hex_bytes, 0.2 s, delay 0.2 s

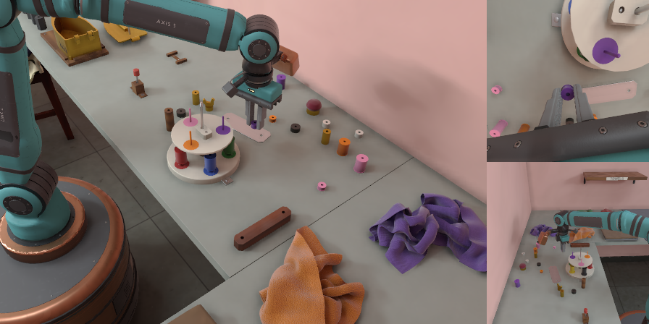R 48 698 882, 1 100 0, -82 1 57, 19. Base. Camera 817, 2 69 73, 100 -3 0

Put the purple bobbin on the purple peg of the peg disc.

8AD8CB7F57EB7F083AFFF800800800
